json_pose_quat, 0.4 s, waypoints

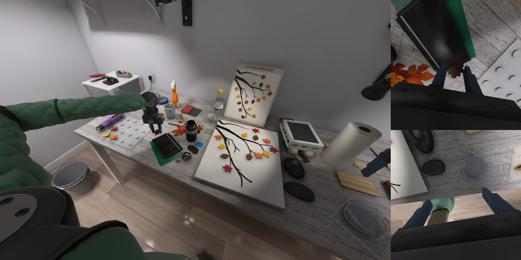R 523 -423 1040, 0 0 -100, 0 -100 0, 110. L 636 471 848, 1 0 -100, -28 96 0, 35. Base. Head 21 41. Camera 138 30 1398, 71 27 -66, 35 -93 0
{"right": {"position": [0.523, -0.423, 1.040], "rotation": [0.002, 1.000, -0.002, 0.000], "gripper": 0.110}, "left": {"position": [0.636, 0.471, 0.848], "rotation": [0.003, -0.140, 0.990, 0.001], "gripper": 0.035}, "base": [0.000, 0.000, 0.000], "head": [0.363, 0.710]}

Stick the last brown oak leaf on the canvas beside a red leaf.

{"right": {"position": [0.523, -0.424, 1.040]}, "left": {"position": [0.600, 0.329, 0.857], "rotation": [0.001, -0.278, 0.961, -0.002], "gripper": 0.025}}
